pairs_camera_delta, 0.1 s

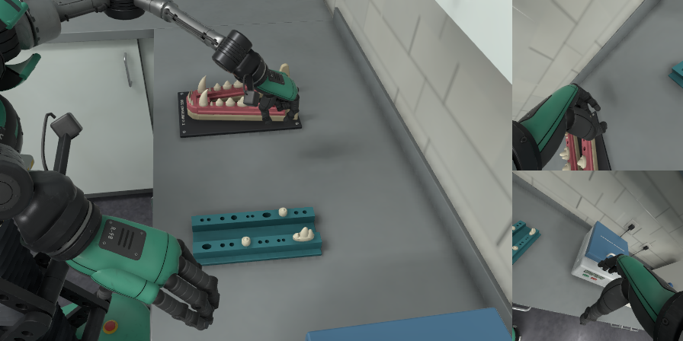R -113 139 530, -3 70 71, 100 5 -1, 96, tips 15 -12 123, 21 106 124, 4 106 125, -13 107 122, -28 104 102. L 49 -116 1053, -6 57 82, -98 13 -16, 13, tips 15 -27 125, 15 -67 126, 6 -43 74, -10 -40 66, -22 -39 59. Camera 800, 3 -70 -71

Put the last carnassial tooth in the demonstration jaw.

R: position x=+0 y=+0 z=+0 rotation rx=+0.0 ry=+0.1 rz=+0.1 | L: position x=+5 y=+17 z=-16 rotation rx=-0.3 ry=+7.0 rz=+7.1 thumb thumb_x=+0 thumb_y=-1 thumb_z=+0 index index_x=+0 index_y=+0 index_z=+0 middle middle_x=+0 middle_y=+0 middle_z=+0 ring ring_x=+0 ring_y=+0 ring_z=-1 little little_x=+0 little_y=+0 little_z=+0
